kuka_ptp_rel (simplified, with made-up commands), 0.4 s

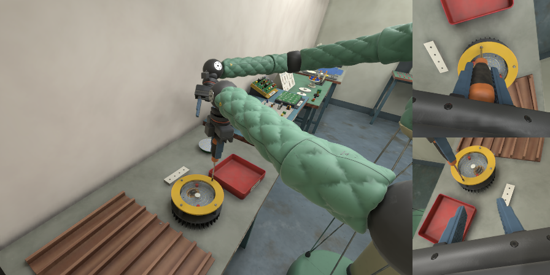R joints 54 51 -61 92 -75 62 121, 833 -241 266, 8 70 -71, 99 -10 0, 50. L joints 71 21 -86 90 72 -87 -87, 784 -53 221, 0 0 -100, -41 91 0, 27. Torso joints 885. Base. Camera 841 551 658, -2 -85 -53, -100 -3 9

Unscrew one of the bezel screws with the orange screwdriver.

L: PTP_REL {A1 -2.85, A2 -0.22, A3 3.90, A4 -0.01, A5 -2.40, A6 -2.95, A7 41.43}
L: GRIP(0.1)
